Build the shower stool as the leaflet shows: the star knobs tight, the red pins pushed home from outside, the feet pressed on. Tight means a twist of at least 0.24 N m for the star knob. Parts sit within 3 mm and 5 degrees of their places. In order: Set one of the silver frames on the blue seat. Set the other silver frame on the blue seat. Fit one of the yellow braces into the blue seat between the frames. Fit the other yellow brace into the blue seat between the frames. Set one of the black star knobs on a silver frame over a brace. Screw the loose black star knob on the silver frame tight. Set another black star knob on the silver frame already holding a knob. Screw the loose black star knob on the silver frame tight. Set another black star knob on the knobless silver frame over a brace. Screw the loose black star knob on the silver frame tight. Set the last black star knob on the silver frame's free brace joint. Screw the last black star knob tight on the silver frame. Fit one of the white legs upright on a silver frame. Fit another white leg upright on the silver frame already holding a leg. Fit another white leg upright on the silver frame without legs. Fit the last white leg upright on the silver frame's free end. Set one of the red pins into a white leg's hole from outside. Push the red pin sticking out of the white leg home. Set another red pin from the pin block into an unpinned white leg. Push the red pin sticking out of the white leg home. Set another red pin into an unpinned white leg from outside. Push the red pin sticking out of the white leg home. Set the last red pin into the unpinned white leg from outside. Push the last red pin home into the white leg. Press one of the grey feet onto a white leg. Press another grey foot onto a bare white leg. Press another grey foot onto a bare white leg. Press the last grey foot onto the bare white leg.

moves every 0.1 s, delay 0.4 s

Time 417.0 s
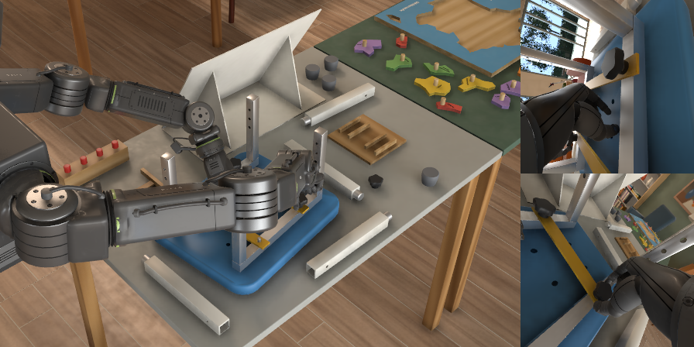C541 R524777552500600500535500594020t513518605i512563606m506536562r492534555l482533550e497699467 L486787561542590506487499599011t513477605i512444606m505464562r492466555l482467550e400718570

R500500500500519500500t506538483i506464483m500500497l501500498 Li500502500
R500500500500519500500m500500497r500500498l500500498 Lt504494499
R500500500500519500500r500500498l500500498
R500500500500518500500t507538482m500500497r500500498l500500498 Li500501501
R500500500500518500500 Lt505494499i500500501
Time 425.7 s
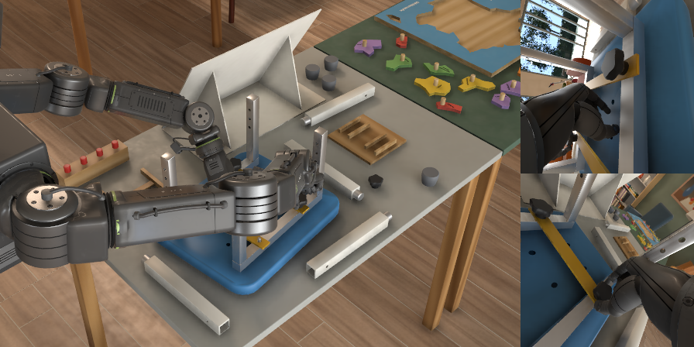C541 R524777553500600501538499593017t512519604i513561605m506536562r492534555l482532550e498700467 L485787561542590506487499599012t513478605i512442606m505464562r492466555l482467550e400718570

R501500500500519500500r500500498l500500498 Li501502500
R501500500500519500500m500500497r500500498l500500498 Li501502500
R501500500500519500500 Li501503500
R501500500500519500500m500500497r500500498l500501498
R500500500500518500500e496501510 Lt502501501
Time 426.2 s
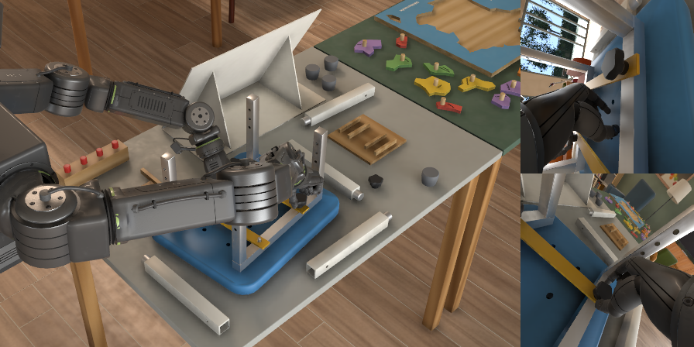C541 R524777553500600500560500580016t512520604i513560605m506536557r492533552l483533546e497697469 L486787561542590506487500599013t513478604i512442605m505464562r492466555l482467550e400718570

R500500500500518500500 Li501504500
R501500499500519500500m500501499r500501499l500501499
R501500499500519500500 Lt502500501
R501501499500519500500 Li501505499
R501501499499516500500
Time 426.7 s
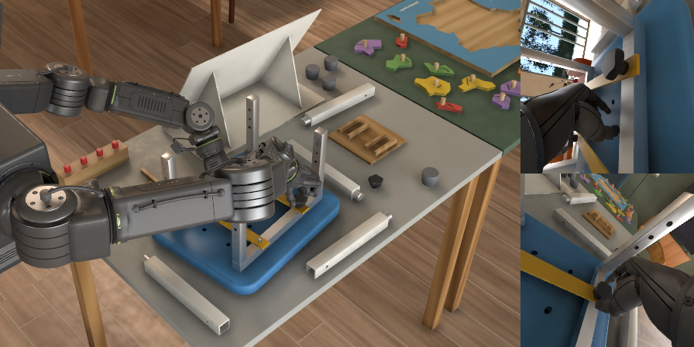C541 R524777553500600501579500561016t511520604i513560605m506536554r492533549l482534544e496698472 L486787560542590505487500599013t513479604i512442606m505464562r492466555l482467550e400719570

R501501499499512500500t510537483m500501500r499501499l500501500 Li501506499
R501500499499509500500
R501500499500507500500 Lt502500500i502507498
R500501499500507500500
R500501499500506500500 Li502508498
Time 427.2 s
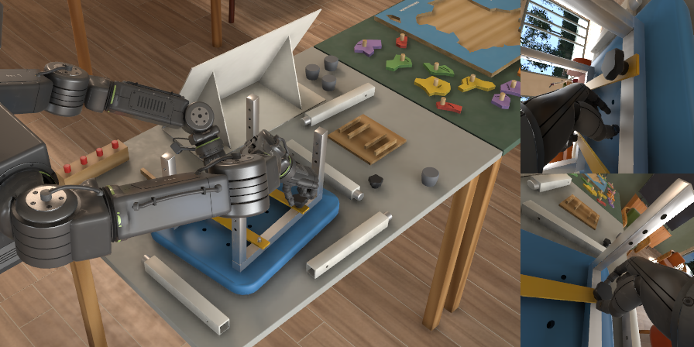C541 R524777553500600501592500539016t509520604i514560605m506537553r492534548l482535543e494699476 L485787561542590506487500599012t512478605i512442606m505464562r492466555l482467550e399719570

R500501499500507500500
R501500499500506500500e497500507
R501500499500507500500t511537482r500501499 Lt502499501
R501500499500507500500
R501501499500507500500 Li501507499
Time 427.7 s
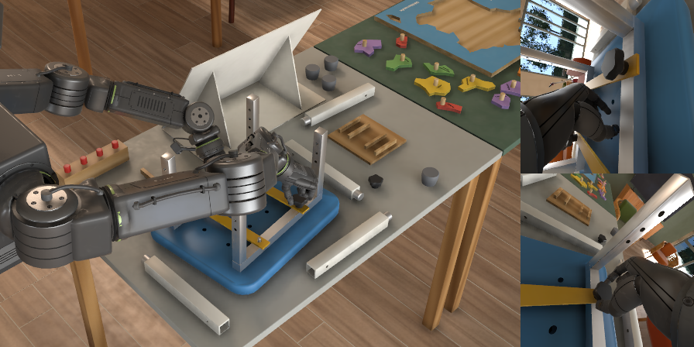C541 R524777553500600501596500530017t510520604i514560605m506538553r491535547l482535543e492699478 L486787561542590506487500599012t513478604i513444605m505464562r492466555l482467550e399719570

R500501499499506500500
R501500499499506500500
R501500500500507500500 Li501503499
R501500500500507500500 Li501503500
R501500499500507500500t512537482 Li501502500
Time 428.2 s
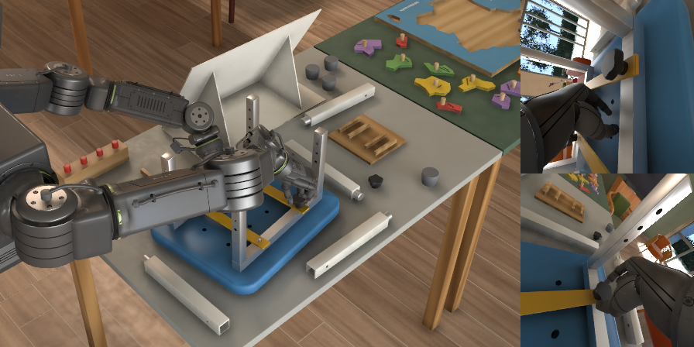C541 R524777553500600501598499521017t510520604i514560605m506538553r491536547l482536543e491700480 L485787561542590506487499599009t512477605i513446605m505464562r492466555l482467550e399719571

R501501499500507500500 Lt503500500i500502500
R500501499500507501500 Li500501500
R500500499500510501500t513538482
R501500499500514500500 Li500501500
R501500499500515500500 Li500499500
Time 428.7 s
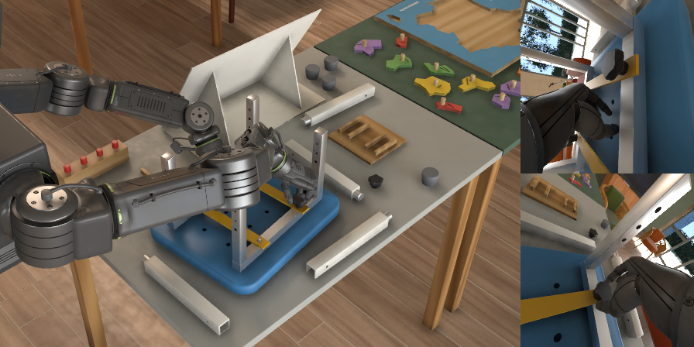C541 R524777553501600500599499512017t510520604i514560605m506538553r491536547l482536543e490700482 L485787561542590506487500599009t512477605i513447605m505464562r492466555l482467550e399719571

R500501500500512500500 Lt503499500
R500500500500497500500t514538481i505464483 L500500500i500499500
R500500499500493500500 Li500499501
R501500499 Li500498501
hold
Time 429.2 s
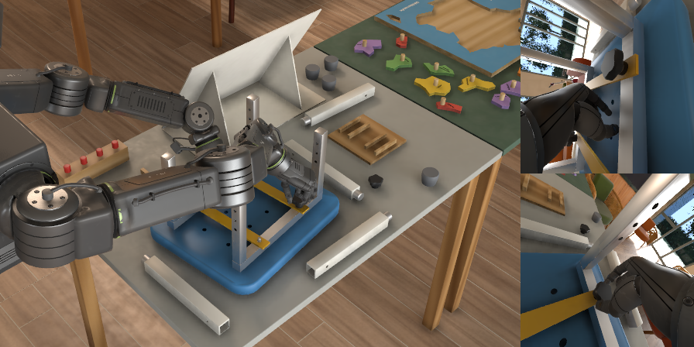C541 R524777553500600501600500497017t510520604i514560605m506538553r491536547l482536543e488702484 L485787561542590506487500599009t512477605i513447605m505464562r492466555l482467550e399719570

Lt502500500
R499500499500502500500 L499501498
R499500499500504500500 L499503498i499497500
R499500499500506500500t514538481 L499505498
R499500499500508500500 L499506498
R499500500500509500500 L499507499t502501500i499496500
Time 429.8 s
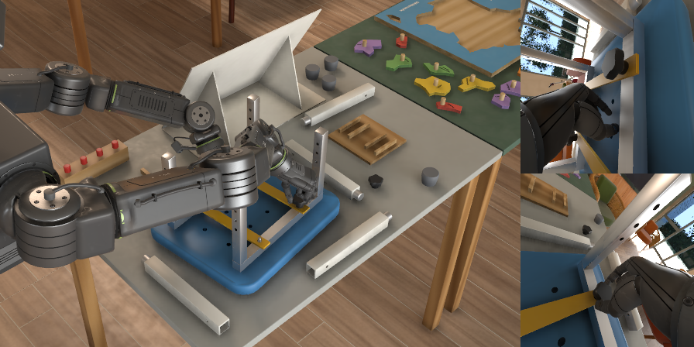C541 R524777553500600500600500503017t511519604i513559605m506538553r491536547l482536543e489701483 L486786561542591506487500599009t513476605i513446605m505464562r492466555l482467550e399718571

R500500500500500500500 L499500500500500500500
hold
Li499496501
hold
L499500499
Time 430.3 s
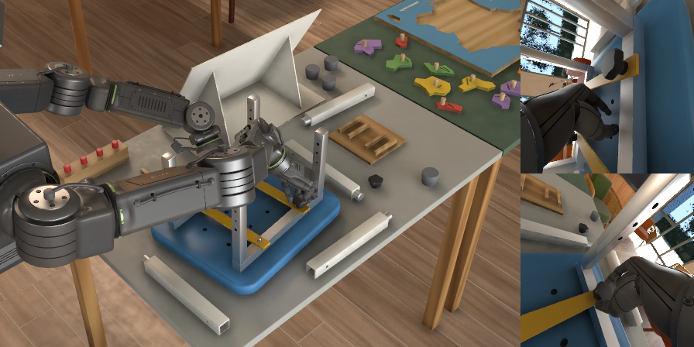C541 R524777553500600501600500497017t511520604i513560605m506538553r491536547l482536543e487702485 L486787561542590506487500599009t512477604i513446605m505464562r492466555l482467550e399719570

Rt513535483i505466485 Li500499501
Rt507517496i501484496
R499500499t500499500i499500500
Ri500501500 Lt501501501i500499500
Rt501499500i500502500
Rt501499500i500502500
Rt501497500i500503500 Li500501500
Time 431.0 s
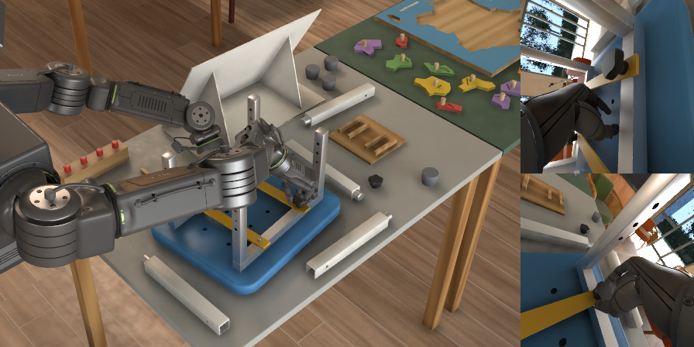C541 R525777553500600500600500499017t512519604i514560605m506538553r491536547l482536543e488702484 L486786561542590506487500599011t513477604i512443606m505464562r492466555l482467550e399719571

Rt501490500i500510500m500499504r500499503l500498502
Rt501491500m500498506l500499502
Rt501495500i500505500m500499506r500498506l500499503
Ri499499500m500500505 Lt500501500i500501499
Rm500500504r500500503l501498503 Li500502499
Rr500500502l501498503
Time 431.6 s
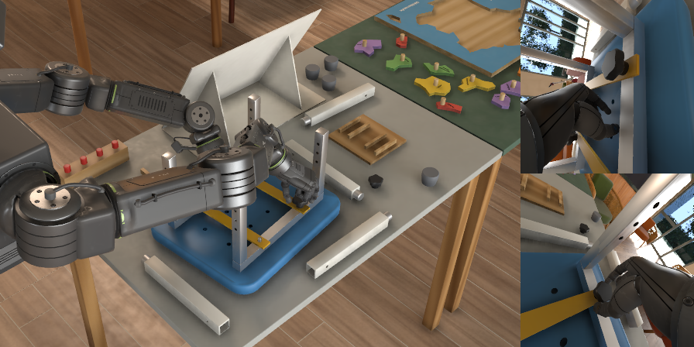C541 R524777553500600500600500498026t512514604i513566605m506538554r491536547l482535543e488702484 L486786561542590506487499599011t513477605i512443606m505464562r492466555l482467550e399718571

Ri500499500r500500502l501499503 Li500500501
hold
Rr500500501
Li500499500
hold
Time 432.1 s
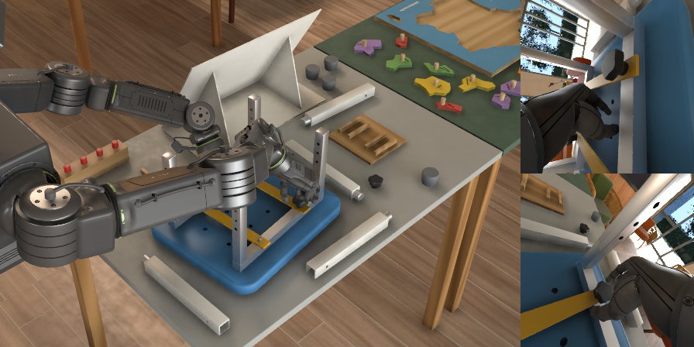C541 R524777553500600500600500498032t513509604i512570605m506536562r491534554l482532548e488702484 L486787561542590506487499599010t513477605i513445605m505464562r492466555l482467550e399719571

hold
R499498499
R499498498 Li500499500
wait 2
Li500498500
hold
Lt501501500
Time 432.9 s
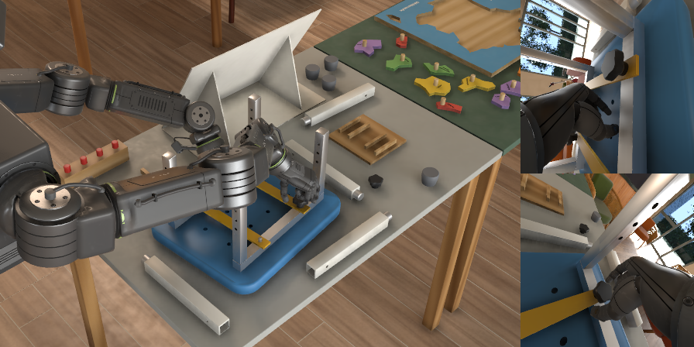C541 R524777552500600500600500498032t513509604i512570605m506536562r492534555l482532550e488702484 L486786561542590506487500599010t513477605i513445605m505464562r492466555l482467550e399719571

R499496499 L499497499
R499487499 L498488499i500499500
R501477496500498500500 L496478501
R505469485500494500500 L489467507t500499500i500501500
R512467472500490500500e525474462 L481461515t499499500
R518471458500485500500e529473448 L470461523e469478529
R523477449500481500500e527475438 L463464529e463478529
R525481443500479501500e523479432 L458467533e459480526
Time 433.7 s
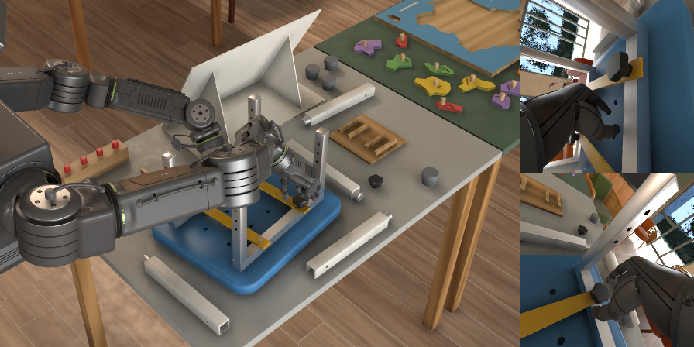C541 R525774552500600500600500498032t513509604i512570605m506536562r492534555l482532550e489700482 L486784561542591506487500599012t513478605i513443605m505464562r492466555l482467550e398717572

R526482442500479501500e517483431 L457468535e458483522
R525482441500479501500e511486432 L457468536e460482519
R526482442500479500500e505489435 L457468535
R526482442500479500500e500491437 L459470533
R526482442500478500500e496493441 L463473529
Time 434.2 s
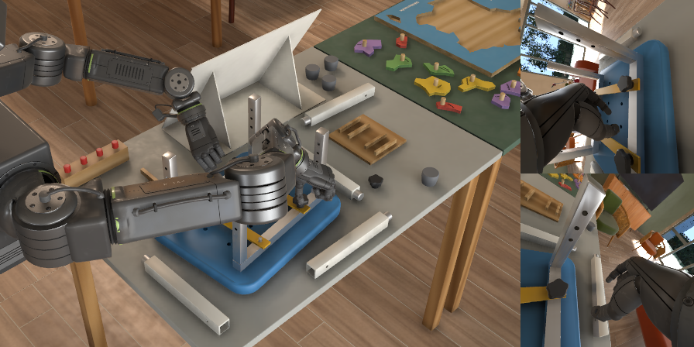C541 R533763536501600501598499520032t513509604i512570605m506536562r492534555l482532550e501689461 L474768571542590506487499599011t512477605i513444605m505464562r492466555l482467550e384708584

R526482442500478500500e492494444 L472479523
R526482442500478500500e490496450 L480485517
R527482442500479500500 L489492509
R527482443500479500500
R526482443500479499500
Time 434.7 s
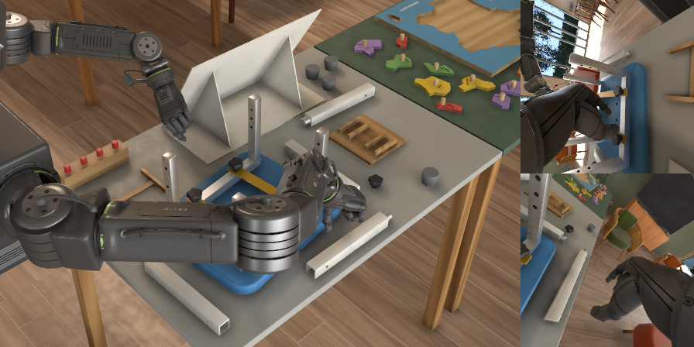C541 R543756514500600501589500547032t513509604i512570605m506536562r492534555l482532550e503683432 L458757584542590506487499599011t512477605i513444605m505464562r492466555l482467550e366701591

R526482444499478499500
R524483446499479499500
R521485452500481500500
R516488463500485500500
R511491474500489500500
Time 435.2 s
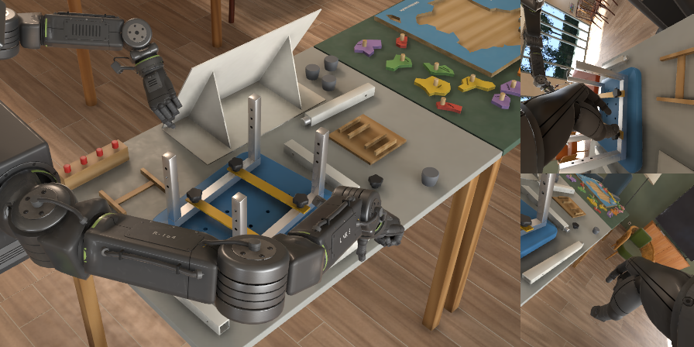C541 R556748487499600501568500574032t513509604i512570605m506536562r492534555l482532550e499683411 L451752589542591506487500599011t512477605i513444605m505464562r492466555l482467550e362699592

R505494486
hold
hold
hold
hold
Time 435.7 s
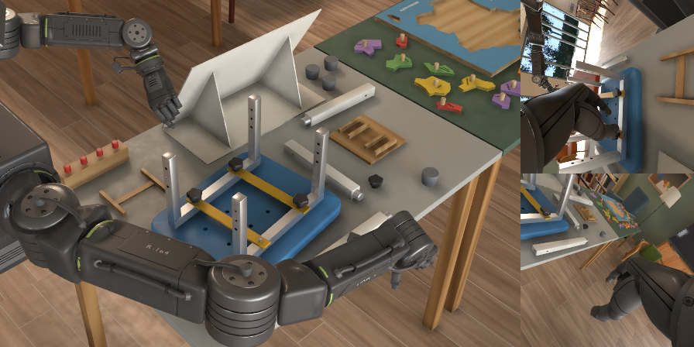C541 R565743469500600500548500588032t513509604i512570605m506536562r492534555l482532550e496685406 L452752589542591506487500599011t512477605i513444605m505464562r492466555l482467550e362699592

hold
hold
R498499501
L498499501
hold
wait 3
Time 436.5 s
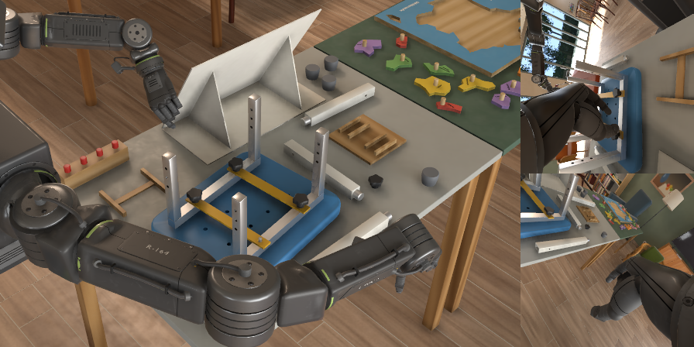C541 R566742467500600500545500589032t513509604i512570605m506536562r492534555l482532550e496685406 L452752589542591506487500599011t512477605i513444605m505464562r492466555l482467550e362699592

L499500499 B499498502
B498494507
B496489515
B493483522
B491477529
B489471535
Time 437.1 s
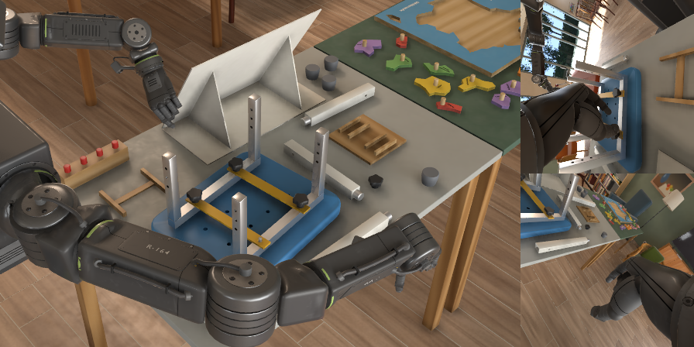C541 R566742468500600500545500589032t513509604i512570605m506536562r492534555l482532550e496685406 L451752589542591506487500599011t512477605i513444605m505464562r492466555l482467550e362699592

B488466541
B486461547
B485457554
B484452559
B483448564
